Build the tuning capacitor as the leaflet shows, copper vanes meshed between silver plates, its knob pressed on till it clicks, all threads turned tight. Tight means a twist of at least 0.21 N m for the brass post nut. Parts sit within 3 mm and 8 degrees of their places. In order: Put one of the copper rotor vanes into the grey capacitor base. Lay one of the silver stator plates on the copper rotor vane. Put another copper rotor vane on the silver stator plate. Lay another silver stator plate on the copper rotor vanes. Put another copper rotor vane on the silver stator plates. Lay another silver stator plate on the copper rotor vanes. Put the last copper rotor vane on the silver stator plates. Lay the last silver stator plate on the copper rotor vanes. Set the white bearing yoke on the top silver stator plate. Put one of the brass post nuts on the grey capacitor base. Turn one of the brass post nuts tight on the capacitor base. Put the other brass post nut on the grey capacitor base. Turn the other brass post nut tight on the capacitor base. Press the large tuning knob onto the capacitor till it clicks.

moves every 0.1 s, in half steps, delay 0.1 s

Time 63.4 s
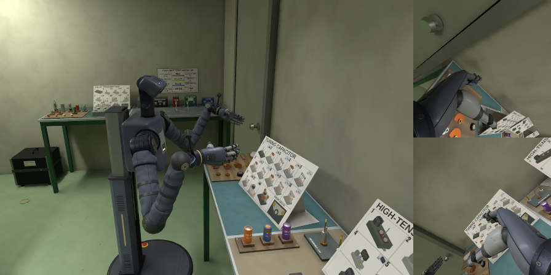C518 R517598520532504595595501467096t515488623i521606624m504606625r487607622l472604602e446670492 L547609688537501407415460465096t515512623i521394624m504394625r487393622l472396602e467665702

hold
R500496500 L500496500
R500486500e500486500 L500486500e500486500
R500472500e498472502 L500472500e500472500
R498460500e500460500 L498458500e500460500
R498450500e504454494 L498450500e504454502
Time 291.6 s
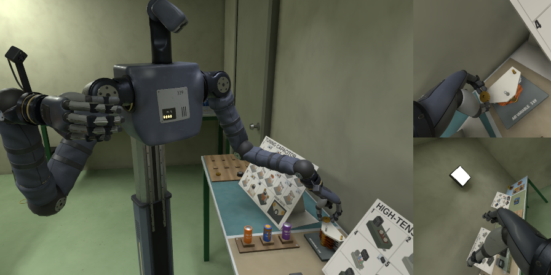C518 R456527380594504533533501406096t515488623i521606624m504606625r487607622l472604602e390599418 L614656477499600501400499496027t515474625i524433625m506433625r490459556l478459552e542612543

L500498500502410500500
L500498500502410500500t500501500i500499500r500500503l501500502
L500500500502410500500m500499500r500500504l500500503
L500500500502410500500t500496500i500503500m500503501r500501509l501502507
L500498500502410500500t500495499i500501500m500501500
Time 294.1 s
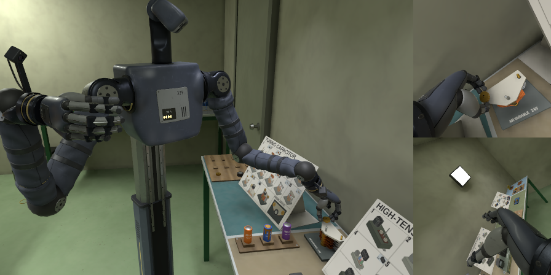C518 R456527380594504533533501406096t515488623i521606624m504606625r487607622l472604602e390599418 L614656477499600500402499480028t515475625i524432625m507432624r490460557l478460551e540613538

L498500498502410500500i500499500r500500504l501501503e511488410
L500500500502410500500m500499501r500500507l501501506e530476422
L502498502502410500500t501495500i500504500m500503501r500500507l501501506
L500498500502412500500
L498498498502418500500i500501500m500501500r500500502
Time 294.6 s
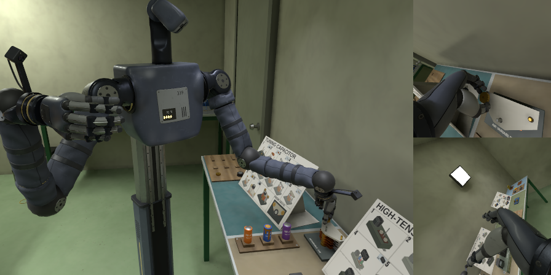C518 R456527380594504533533501406096t515488623i521606624m504606625r487607622l472604602e390599418 L614656478499600500443499418028t515475625i524432625m507432625r490460564l479461558e543610514

L500498500500448500500t501493498i499501499m500501499r500499498l500499499
L500500502500480500500t501488497i499503499m500503498r500500497l501500497
Lt501488496i499505498m499505497r500500497l501500497
Lt501487496i499506498m499506498r500500497l501500497
Li499506499r500500497
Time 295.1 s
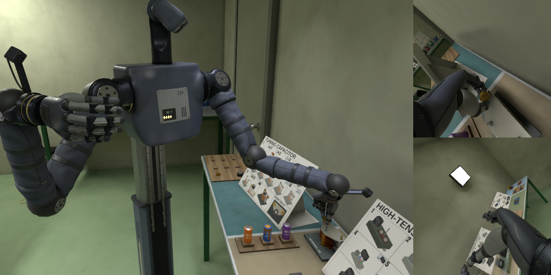C518 R456527380594504533533502406096t515488623i521606624m504606625r487607622l472604602e390599418 L614656477499600500480500402021t515471624i523435625m506435624r490460563l479461557e547604502

Lr500500497l500500498
L500498502500508500500r500500497l500500498
L500500502500546500500l500499498
L502500502500588500500r500499497l500499498e473544584
L500498504500608500500
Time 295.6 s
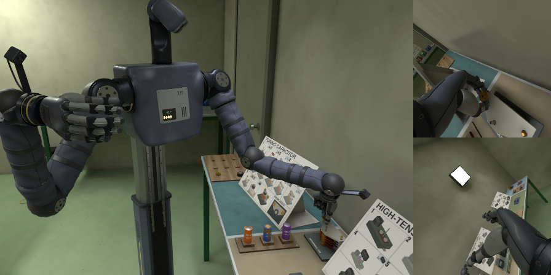C518 R456527380594504533533502406096t515488623i521606624m504606625r487607622l472604602e390599418 L614656477498600500459500409020t515471624i523435625m505436624r491460559l479460553e545606506

L500500504498612500500
L502500502498612500500t499487496m501503499r499499499l500499499e497516626
L502500502500612500500
L502500502500612500500
L502498502498604500500t499490498i500504499r500499499e535466616
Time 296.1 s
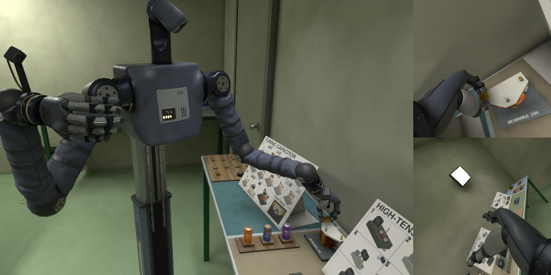C518 R456527380594504533533501406096t515488623i521606624m504606625r487607622l472604602e390599418 L614656477499600502402499479021t516471624i523435625m506436624r490458557l478459551e542613537

L500498500498568498500t500497500i500501500m500501500r501500500
L502498500498520500500t500501500i500499500m500499500
L502500500498460500500t500502500i499498500m500498500r500501500
L502500500500414500500t500502500i499498500m500497500
L500500498500394500500i500498500m500498500
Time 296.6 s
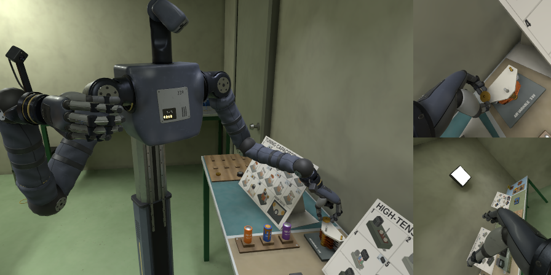C518 R457527381594504533533501406096t515488623i521606624m504606625r487607622l472604602e390599418 L614656478500600501400500507025t516474624i523433625m506434624r491459557l478459551e545610548

L500498496500388500500e485510376
L500500498502388500500t500500499
L502500502502388500500t499496500i501504500m500503501r500501510l500502508
L500498502502388500500t499496499i500502499m500500501r500501509
L498498500502396500500t500491498i500503499m500502499r500500505l500501505
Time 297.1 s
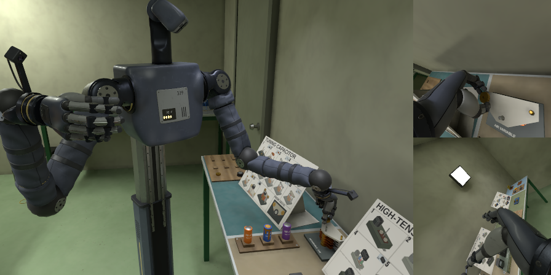C518 R456527380594504533533502406096t515488623i521606624m504606625r487607622l472604602e390599418 L614656478498600500435499424027t515475624i524433625m506433625r490460559l479460553e542611517

L500498498502434498500t502486497i499504499m500503498r500499498l501499498
L502498500502482500500t503486496m500504498r500500497
L502500504500540500500t502490498i499505499r500500497
L502500504500586500500t502493499i499504499m500503499r500500497l500500498e475542584
L502498504500608500500t501491498i500504499l500500498
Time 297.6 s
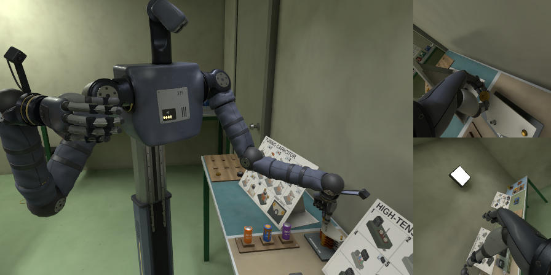C518 R456527380594504533533502406096t515488623i521606624m504606625r487607622l472604602e390599418 L614656477498600500466500406021t514471624i523435625m506435624r490460562l479460556e544606505

L502500502500612500500t501488497i500505499m500503499r500500497l500500498
L502500502500612500500t500486496l500499498
L502500500500612500500r499499498l500499498e511500630
L502500500498612500500l500499498
L502500500498606500500t500490498i499504499r500499499
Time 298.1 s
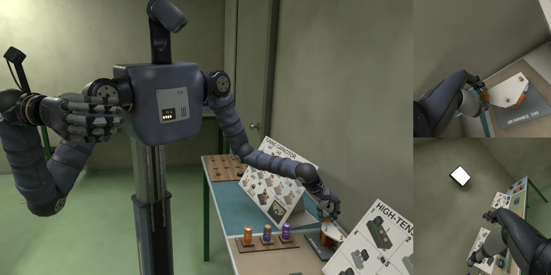C518 R456527380594504533533502406096t515488623i521606624m504606625r487607622l472604602e390599418 L614656477499600502401499489021t514471624i524435625m506435624r490459558l479459552e541613536

L502500500498568498500t500497500i500501500m500501500r501500500l500500501
L502500500498520500500t500501500i500499500m500499500r501501501
L500500500500462500500t500502500i500498500m500498500r500501501
L500500500500414500500i500497500m500497500e470528414
L500500498500392500500i500498500m500499500
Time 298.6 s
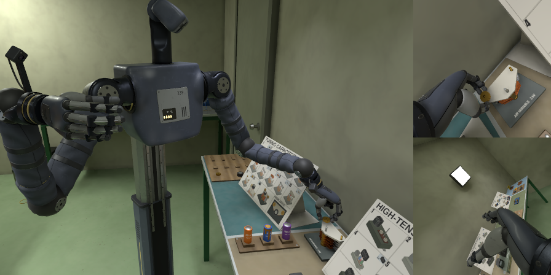C518 R456527381594504533533501406096t515488623i521606624m504606625r487607622l472604602e390599418 L614656478500600502401500516025t515474624i524434625m506435624r491460558l478459553e544610548

L500498498500390500500t500501500
L500500498500390500500
L502500500502388500500t501496500i500504500m500502501r500500508l501502507
L500500500502388500500t501495499i499501500m500499501e527460386
L498498498502396500500t501491498i499503499m500501500r499499504l500501503
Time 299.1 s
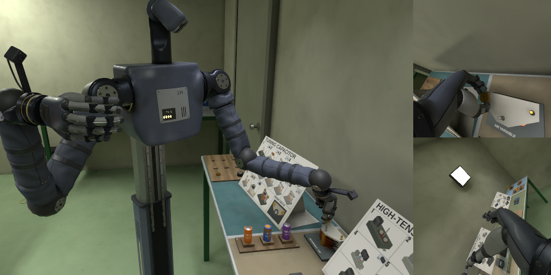C518 R456527380594504533533501406096t515488623i521606624m504606625r487607622l472604602e390599418 L614656478498600500443499418025t514474625i524434625m506434625r491460563l479461557e541611516

L500498500502434500500t502486497i499504499m500503499r499500497l500500498
L502498500502482500500t502486496m500504498r500500497
L502500504500540500500t502489498i500505499m500504499r500500497l501499497
L502500504500586500500t502488497i499506498m500505498r500500497
L502498504500608498500l501499498e473544608
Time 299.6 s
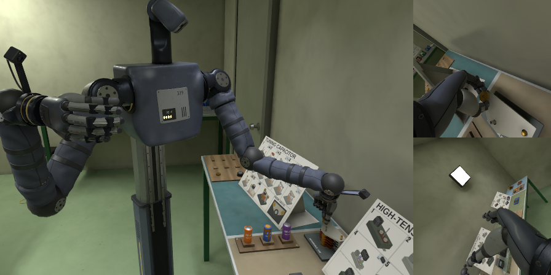C518 R456527380594504533533502406096t515488623i521606624m504606625r487607622l472604602e390599418 L614656477498600500458499409021t514471624i524435625m506435624r490460561l479460555e544606505

L502500502500612498500r500499497l500500498
L502500502500612500500t501486496m500503499l500500498
L502500502500614500500e511502628
L502500500500614500500t500486496r500499498l500499498
L502498500498606500500t500490497i500504499
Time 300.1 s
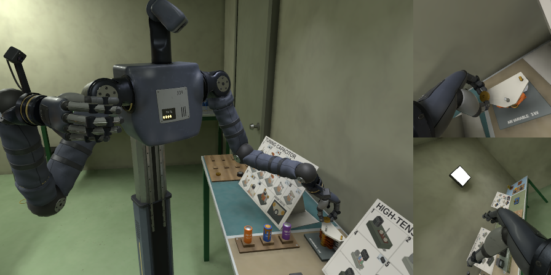C518 R456527380594504533533501406096t515488623i521606624m504606625r487607622l472604602e390599418 L614656477499600502401500489021t515471624i523435625m506435624r490459558l479460553e541613536

L502498500498568500500t500497500i500502500m500501500r500501500l500500501
L502498500498520500500t500501500i500499500m500499500r500501501
L502500498498460500500t500502500i499498500m500498500e484514464
L500500498500414500500t499502500m500497500
L500500498500394498500m500498500
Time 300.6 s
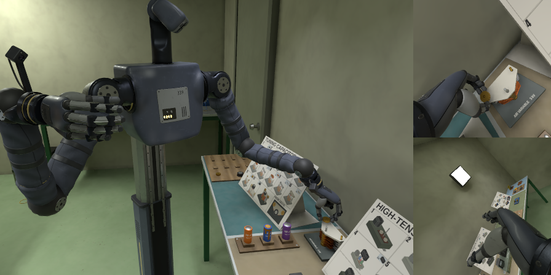C518 R456527381594504533533501406096t515488623i521606624m504606625r487607622l472604602e390599418 L614656478499600501400499506026t515474624i523433625m506434624r490459558l478459553e544610547

L500500498500390498500i500501500
L500500498502388500500e501492376
L500498500502388500500t500496500i501502501m500502501r500500508l501501507
L502498500502390500500t501495499i501499500m500500501l501501506
L500498500502398500500t501490498i500501500m500502500r500500504l500501503
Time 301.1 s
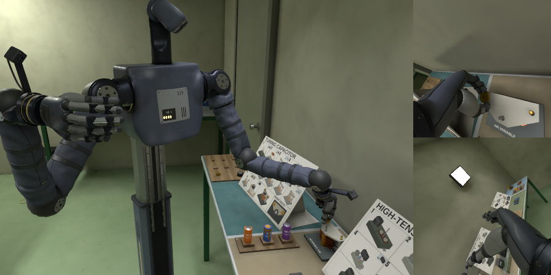C518 R456527380594504533533502406096t515488623i521606624m504606625r487607622l472604602e390599418 L614656478499600500443499418026t514475625i523434625m506433625r490460563l479461557e541611516

L498498500502434500500t502486496i499504498m500504498r500500497l500500497
L500498500500482500500t502485496r500500497l501500497
L502500504500540500500t502486496i500506498m499505498r500500497l501499497
L502500504500586500500t502487497r500500497l501499498
L502498504500608500500m500505499l500500498e475542608
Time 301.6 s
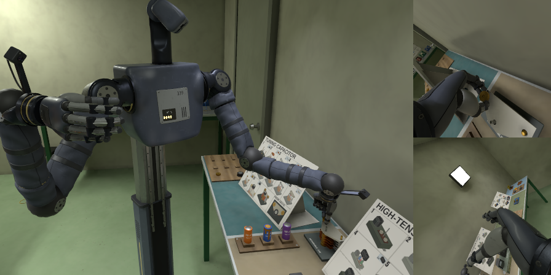C518 R456527380594504533533502406096t515488623i521606624m504606625r487607622l472604602e390599418 L614656477499600500458500409021t514471624i524435624m506435624r490460561l479460555e544606505

L502500504500612500500i499505499r500500497l500500498
L502500502500612500500t501486496m500503499l500500498
L502500502500612500500e509502628
L502500500498614500500t500486496r499499498l500499499
L502500500498606500500t500489497i499504499r500499499
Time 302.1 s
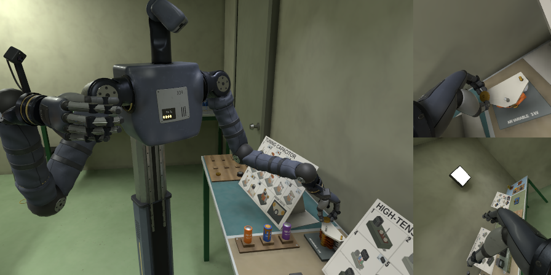C518 R456527380594504533533501406096t515488623i521606624m504606625r487607622l472604602e390599418 L614656477499600502401499489021t515471624i524435625m506436624r491460558l479460552e540613535

L502500500498568498500t500496499i500501500m500501500
Lt500501500i500499500m500499500r500501501l500501501
L502500498500506500500t500502500i500498500m500498500r500501501
Lt500502500i500498500m500497500
L500500500
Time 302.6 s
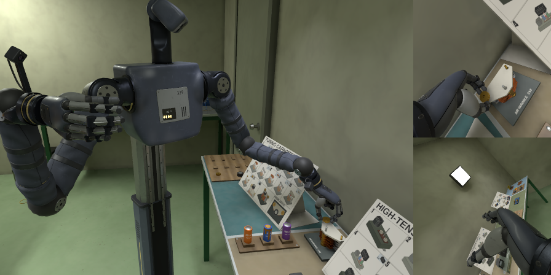C518 R456527380594504533533501406096t515488623i521606624m504606625r487607622l472604602e390599418 L614656477500600502404500529024t516473624i524433625m506434624r490460558l478460553e545609551

Li500501500m500499500
hold
hold
L500498498498500500500
L500498498496492500500
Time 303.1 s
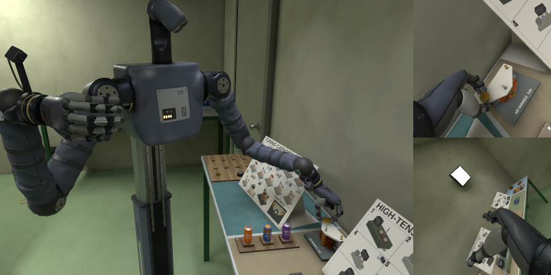C518 R456527380594504533533501406096t515488623i521606624m504606625r487607622l472604602e390599418 L614656478500600501404500529026t516474624i524434625m506432624r491460558l478460553e545609551

L500500500498454500500
L500500502500414500500e470530414
L498500500500394500500
L500498498500390500500t500501500r500500501
L500498496502388500500
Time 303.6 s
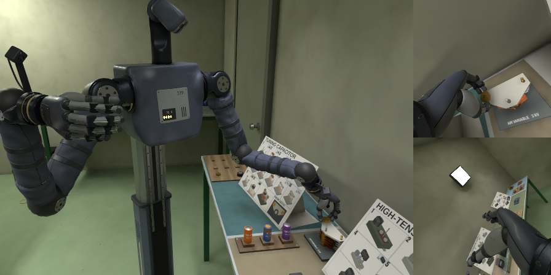C518 R456527380594504533533501406096t515488623i521606624m504606625r487607622l472604602e390599418 L614656478500600499406499467027t516475624i524434625m506432624r491460558l478460553e539614536

L500500500502388500500t499496500i500502501m501502501r499500508l501501507e515472376
L500500500502388500500t500496499i500500501m501500500
L500498500502396500500t500491498i500502499m500502499r500499503l500500503
L498498500502434500500t501486496i499505498m500504498r500500497l500499498
L500498500502484500500t502486496m500505498r500500497
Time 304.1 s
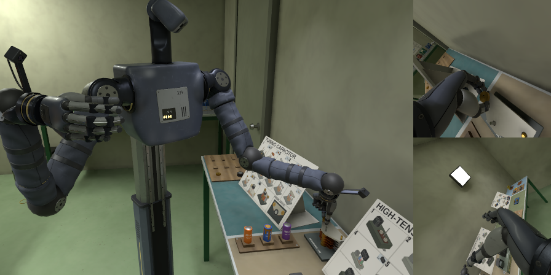C518 R456527380594504533533502406096t515488623i521606624m504606625r487607622l472604602e390599418 L614656477500600499475499403023t514472624i524435625m506434624r490460565l479461558e543606504

L502498504500542500500i499506499m500505499r500500497l501499498
L502498504500586500500r500500497l501499498
L500498504500606500500t502488497l500499498e473546608
L502500502500612500500t501487497r500499497l500500498
L502500502500614500500t500487497l500500498
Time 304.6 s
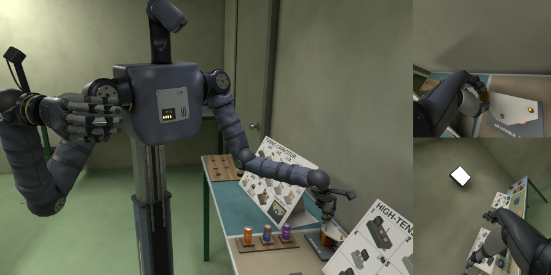C518 R456527380594504533533501406096t515488623i521606624m504606625r487607622l472604602e390599418 L614656477500600500433500426021t516472624i523435625m506435624r490460560l479459555e540612516

L502500500500612500500e509502628
L502500500498612500500m500503499r500499498l500499498
L500500500498606500500t500490498i500503499m500502499
L500498500498568500500t500497500i500501500m500501500r499500500l501500500
L502500500498520500500t500501500i500499500m500499500r500501501l500501501
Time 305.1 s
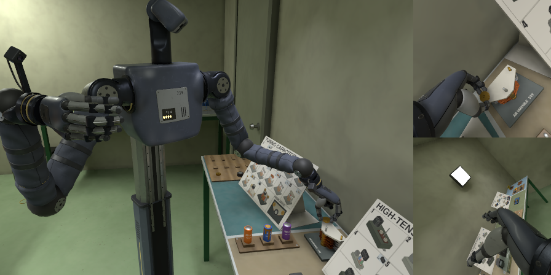C518 R456527380594504533533501406096t515488623i521606624m504606625r487607622l472604602e390599418 L614656477500600500402500518021t515471624i524435625m506435624r490458557l478459552e543611547

L502500498500460500500t500502500i500498500m500498500
L500500500500414500500t500502500m500497500e468528412
L498498498500394500500m500498500
L500498498500390500500
L500500498502388500500e513486386
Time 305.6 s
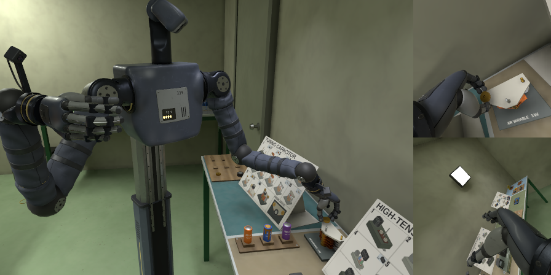C518 R456527380594504533533501406096t515488623i521606624m504606625r487607622l472604602e390599418 L614656478499600499406499467027t516475625i524433625m506432624r490459558l478460553e539614535

L500500500502388500500t499496500i500503500m500503501r500500508l501501507
L502498500502388500500t500495499i500502499m500500501e531458392
L498500498502396500500t500491498i499503499m500502499r500500504l501500503
L498498500502434500500t502487497i499504499m500503498r500500497l500500498
L500498502502482500500t502486496i499505499m500504498r500500497
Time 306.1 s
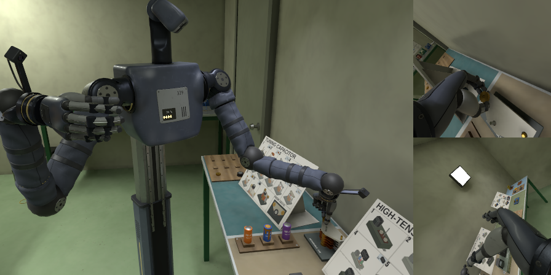C518 R456527380594504533533502406096t515488623i521606624m504606625r487607622l472604602e390599418 L614656477500600499475499403023t514472624i524435625m506434625r490460564l479460558e545606506

L502498504500540500500t503487497i499507499m500505499r500500497l501500498
L502498504500586500500r500500497l501499498
L502498504500608500500i499507498l501499498
L502500502500612500500t500486496m500503499r500500497l500500498e487530624
L502500502500612500500t499487496m500502499l500500498
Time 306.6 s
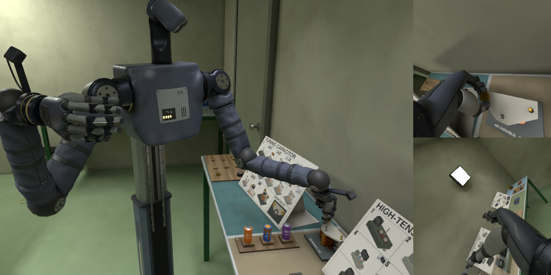C518 R456527380594504533533501406096t515488623i521606624m504606625r487607622l472604602e390599418 L614656477500600500433500426021t516472624i523436625m506436624r491460560l479460555e541611517

L500500500500614500500
L500500500498614500500t498487496r499499498l500499498e525480628
L500498502498606500500t499490498i500504499r500499499
L500498502498568498500t500497500i500502500m500501500l500500501
L502498500498518498500t501501500i500499500m500499500r500501501
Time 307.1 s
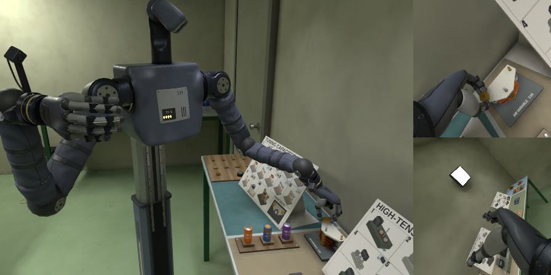C518 R456527380594504533533501406096t515488623i521606624m504606625r487607622l472604602e390599418 L614656478500600500403500524021t516471624i524435625m506435624r490459557l479459552e545609549

L502500498500460500500t500502500i499498500m500498500r500501501
L500500498500416502500t500502500m500497500
L498500498500394500500m500498500e471526388
L500498498500388500500
L500500498500388500500t500501500r500500501
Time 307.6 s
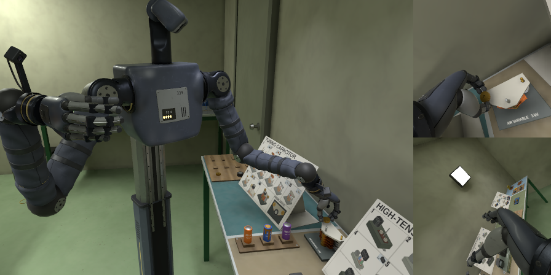C518 R456527380594504533533502406096t515488623i521606624m504606625r487607622l472604602e390599418 L614656478500600499406499466027t516475625i523433625m506433624r491460558l479460553e541613537

L500500500502390500500t499498500i501503500m500502501r499500508l500501506
L500500500502390500500t499495499i501501500m500500501
L498498498502396500500t500490498i500503499m500502500r500499503l500500503
L498498498502434500500t502485496i499504498m500503498r500499498l501499498
L500498500502484500500t502485496i499504499m500504498r500500497
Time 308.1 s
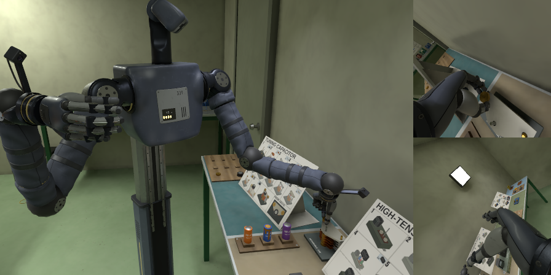C518 R456527380594504533533502406096t515488623i521606624m504606625r487607622l472604602e390599418 L614656477500600499475499403023t514472624i524435625m506434625r490460564l478460558e544606505

L502500504500540500500i499507499m500505499r500500497l501499498e490520542
L502498506500586500500t502490498i499506499m500504499r500500497l500500498
L500498504500608500500t502488497l500500498
L502500502500612500500t501486496r500500497l500500498
L502500502500614500500l500499498e497516628
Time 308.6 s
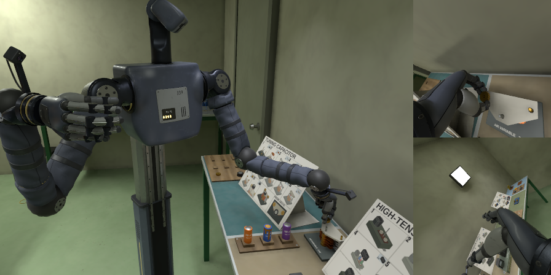C518 R456527380594504533533501406096t515488623i521606624m504606625r487607622l472604602e390599418 L614656477500600500426500433021t516471624i523435625m506436624r490460560l479460554e541611517

L502500500500614500500t499486496r500499497l500499498
L502500500500614500500
L500500500498606500500t500490498i500504499l500500499e537466616
L500500502498568500500t500497500i500501500m500501500r500500501
L502500500498520500500t501501500i500499500m500499500r500501501l500500501
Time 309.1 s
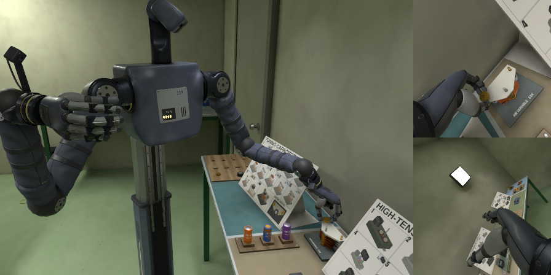C518 R456527381594504533533501406096t515488623i521606624m504606625r487607622l472604602e390599418 L614656478500600500403500524021t516471624i524435625m506435624r490459557l478459552e544610549

L502500498498462500500t500502500i499498500m500498500
L500500498500414500500t500502500i500497500m500497500
L498500498500394500500i500498500m500498500
L498498498502390500500t500500499e483510378
L500500498502388500500
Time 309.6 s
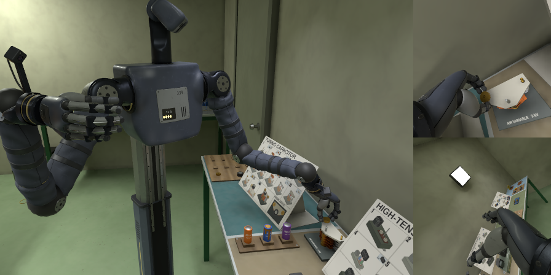C518 R456527380594504533533501406096t515488623i521606624m504606625r487607622l472604602e390599418 L614656478499600499406499467027t516475625i523432625m506433624r490460558l478459553e540613536

L502500498502388500500t499496500i500504500m500503501r500500508l501502507
L500500500502390500500t500496500i500501500m500500501l501502506
L498498500502398500500t500492498i500502499m500501499r500499504l501501503
L498498498502434500500t502487497i500503499m500503498r500499498l500500498
L500498500t502486496i500504499m500504498l501500497
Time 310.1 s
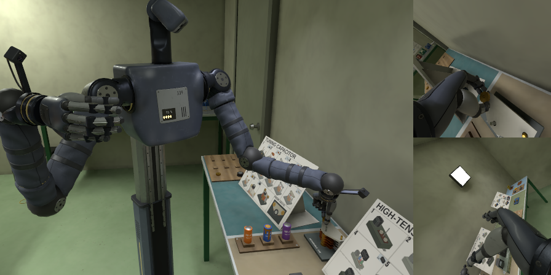C518 R456527380594504533533502406096t515488623i521606624m504606625r487607622l472604602e390599418 L614656477500600499469499405025t514474624i523434625m506434625r490460565l479461558e544606505

L502498504500496500500i499506499m500504499r500500497
Lt502488497m500505499r500500497l501499498
Ll500500498
Lm500503499r500500497l500500498
L500500502500508500500l500500498
